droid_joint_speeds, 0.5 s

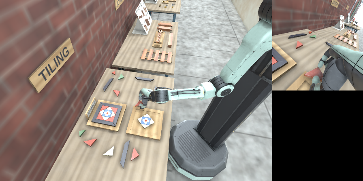R joints 18 5 90 -40 -82 104, 512 -286 56, 30 -15 -94, -42 -91 1, 18, tips 22 30 130, 23 80 131, 8 54 76, -13 51 68. Torso joints 780. Base. Camera 861 268 894, -34 -59 -74, -87 49 0

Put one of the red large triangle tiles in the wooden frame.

[-0.11, -0.12, 0.04, 0.14, 0.38, -0.39, 0.98, 0.000, 0.000, 0.000, 0.000, 0.000, 0.000, 0.000, 0.000, 0.000, 0.000, 0.000, 0.000, 0.000, 0.000, 0.000, 0.000]
